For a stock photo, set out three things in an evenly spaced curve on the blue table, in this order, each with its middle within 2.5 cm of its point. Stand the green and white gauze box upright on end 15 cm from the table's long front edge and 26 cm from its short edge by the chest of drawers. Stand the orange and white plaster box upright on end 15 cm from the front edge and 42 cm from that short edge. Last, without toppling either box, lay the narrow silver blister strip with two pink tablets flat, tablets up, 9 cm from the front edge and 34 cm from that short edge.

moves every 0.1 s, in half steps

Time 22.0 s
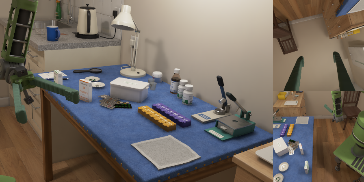C519 R446586458564507423576484563140e406484528

R500500500500500500460
R498502511499498502460
R494502529500496504460
R487504555501496506500
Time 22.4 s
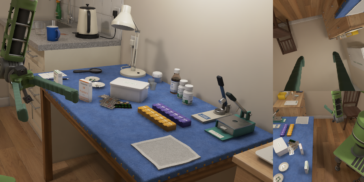C519 R445586461565508425576486564137e405484530

R481508580501498506460
R478510595508506505466
R477510601520518503500
R475512600532528501500
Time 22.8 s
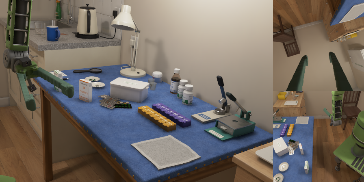C519 R439588483559517421580482557099e392479547

R476514598544534502500
R478514592551536501500
R478512588554536501500
R480512584556534502500
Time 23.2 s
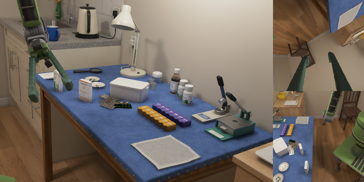C519 R434591501541543419590469529096e379463547

R481512583556532504500
R480510582558532506500
R480510584558530506500
R481512587558530506500
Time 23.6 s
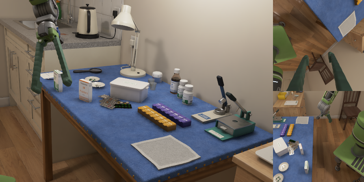C519 R429593519522575437594467494096e373450537

R480510592558530506500
R478510595560528507500
R478510599560528507500
R477510604557528503500
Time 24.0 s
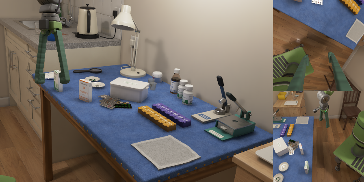C519 R424596544507597475590483459096e369442528

R478510607556528502500
R477510608551526501500
R480510608548526499500
R480508608541524495500
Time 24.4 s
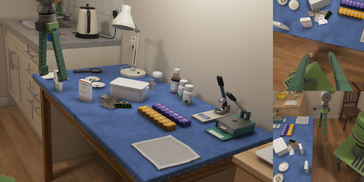C519 R418598568506599509580500440096e366439525

R478508607535522493500
R476510606531518491500
R478510607526516488500
R479508605521516485500
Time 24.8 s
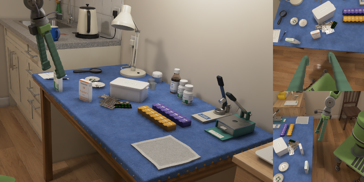C519 R413600591517595527572507431096e363440531

R478506607517516485500
R480506600514514485500
R483504591510512485500
R484500589505510484500
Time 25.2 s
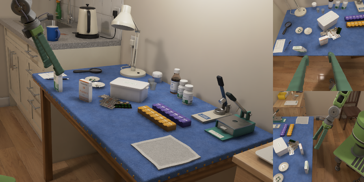C519 R408603611531589533565505425096e357444543

R483498598503514483500
R479504609504516482500
R476508610504514482500
R479508605507510485500
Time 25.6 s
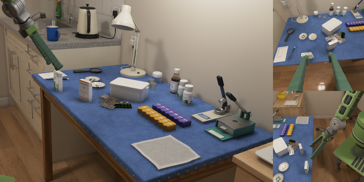C519 R403604634545584531558499418096e348452558

R482514600508506491500
R485520592506502494500
R491524563505498496500
R499524535
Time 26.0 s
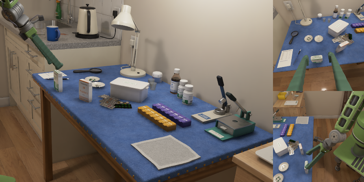C519 R400609650549581532556499417096e343463569

R502516515
hold
hold
hold
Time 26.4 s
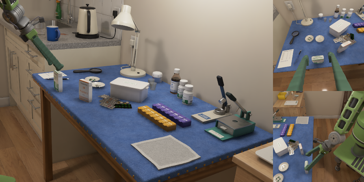C519 R401610651549580533557500418096e343465571

hold
hold
R501514503
R504534509500502500500
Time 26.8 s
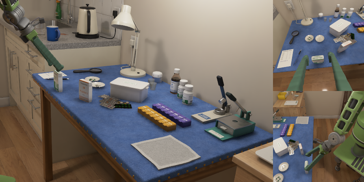C519 R401612652549581533557500417096e344465571

R508556514
R509566515500502500500
R510562511
R509550508
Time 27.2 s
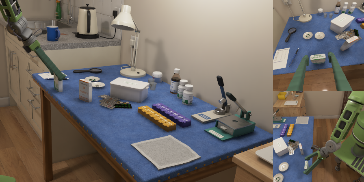C519 R403626654549581532555499417096e346477577

R507536504
R505526503
R503514502
hold
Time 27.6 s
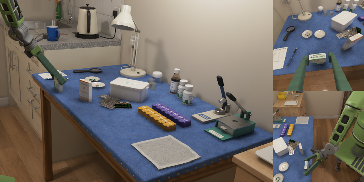C519 R404630655549581533555500417096e347482580

R500500500
hold
R500502500500500500474
hold
hold
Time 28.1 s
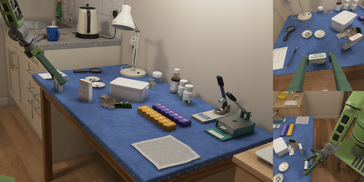C519 R404631655549581533555500417095e347482580

hold
hold
hold
hold
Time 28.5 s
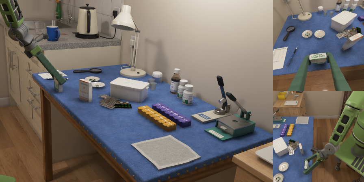C519 R404631655549581533555500417077e347482580

hold
R500496500
R501480498
R505464496
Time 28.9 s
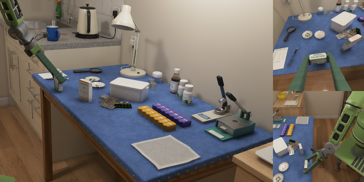C519 R404629655549581533555500417075e347480579

R507460493
R509466489
R507480493
hold
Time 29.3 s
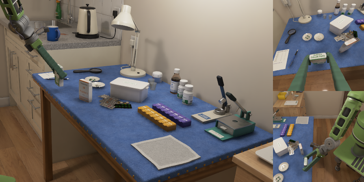C519 R405622653549581533555500417075e347475576

hold
hold
R510498485499502502500
R520498465496504502500
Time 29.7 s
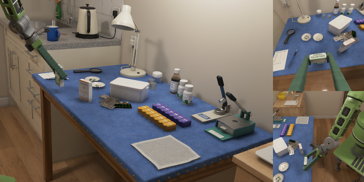C519 R407622651549581532555500416075e348474575

R533498440493502503500
R543498421490500505500
R552498410489498510500
R554498406488498511500
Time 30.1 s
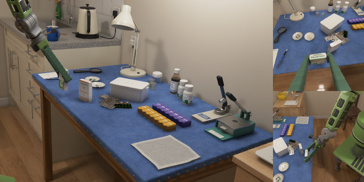C519 R417621634545585526555497417075e356469569

R552498405489496510500
R550498404489496510500
R552498403492496509500
R552500405495498508500
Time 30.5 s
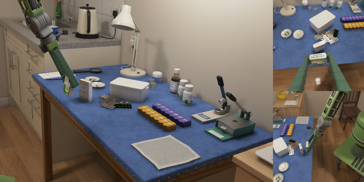C519 R429620613537590523559496419075e367463557

R552500405497498508500
R550500404497498508500
R552498405500498507500
R552498405501500506500
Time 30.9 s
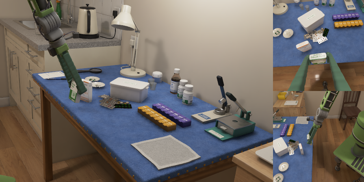C519 R440620593532592523560500420075e378460544

R554498406501500506500
R556500407502500504500
R563500414504500500500
R572498422505498496500
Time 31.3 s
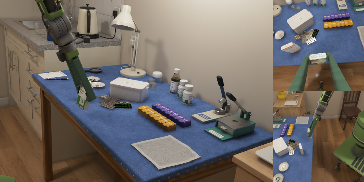C519 R454620574529592527561504421075e388459530

R583498432507498493500
R591498441509498489500
R593498445508496486500
R598496446507496485500
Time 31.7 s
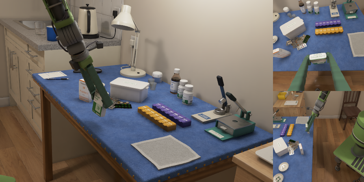C519 R473620561535588533564504423075e397463518

R598496446506500487500
R597496447504504486500
R598496446504508486500
R596498445503510488500
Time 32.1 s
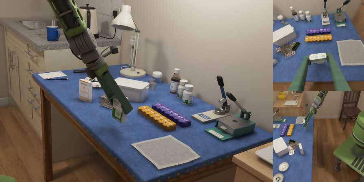C519 R494619549543583535561502421075e405470509

R593506445502512489500
R587518451499512490500
R563536464
R537548478499504497500
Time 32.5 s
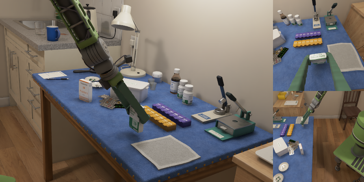C519 R510625539549581533557499418075e411480504

R517540492
R506526499500502500500
R502512501
hold
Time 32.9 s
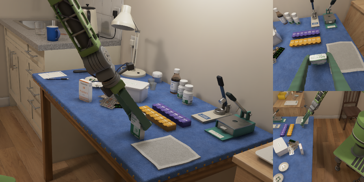C519 R511630539549581533556499417075e414486503

hold
hold
R500500500500500500521
hold
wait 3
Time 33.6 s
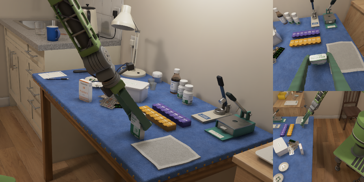C519 R511630539549581533556499417079e414486503

hold
hold
hold
R492496495
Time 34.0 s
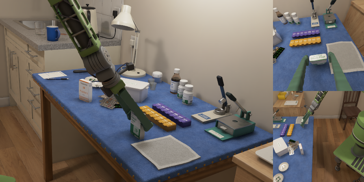C519 R511630539549581533556499417096e414486503

R478492486501502503500
R458486476500502507500
R434480470498502511500
R420476488497500512500
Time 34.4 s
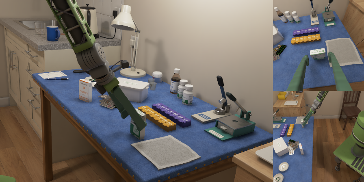C519 R503627534547583532554501416096e411478501

R416476525497496512500
R421482554493492512500
R430486570488490511500
R443488573487490509500
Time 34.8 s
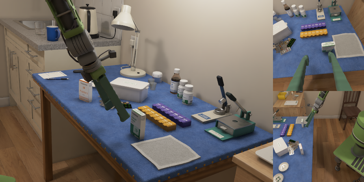C519 R486622543539588529558501419096e404468508

R452490565488490504500
R455492557489492503500
R455490557490492501500
R449488567489490498500
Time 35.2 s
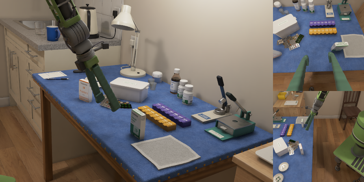C519 R477620555536590524562496422096e398464519

R445486577489490495500
R449486570493492493500
R457490558496492495500
R463492552499492494500
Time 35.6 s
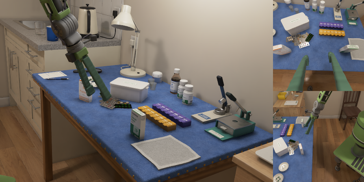C519 R465617571539590520568487427096e390460530

R465490552503492495500
R464490550506492494500e478490519
R464492546508492495500
R459490569511490493500
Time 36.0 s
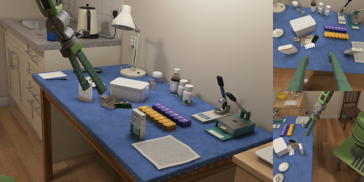C519 R460614579541588523570485430096e385458533

R438498591517488496500
R433482604521486497500
R430480600522486502500
R436486592522488507500
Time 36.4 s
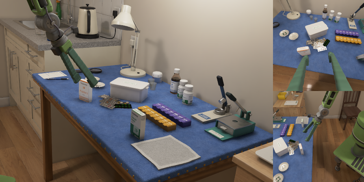C519 R446611598540584537576492435096e379457540

R445494584517486506500
R454500573512486503500
R476510553
R495518530502496501500
